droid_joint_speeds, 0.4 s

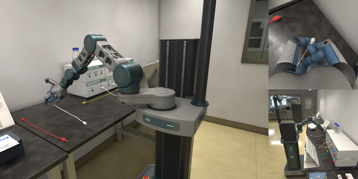R joints 54 41 49 89 -22 2 88, 241 -729 857, 33 -61 -72, -94 -21 -26, 0, tips 0 -26 160, 4 0 152, 0 -13 138, 23 0 98. Torso joints 576. Base. Camera 811 332 1250, -80 -53 -29, -55 84 -2

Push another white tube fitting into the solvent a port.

[-0.20, 0.21, -0.75, 0.43, 0.06, 0.26, 0.19, 1.00, 0.000, 0.000, 0.000, 0.000, 0.000, 0.000, 0.000, 0.000, 0.000, 0.000, 0.000, 0.000, 0.000, 0.000, 0.000, 0.000]
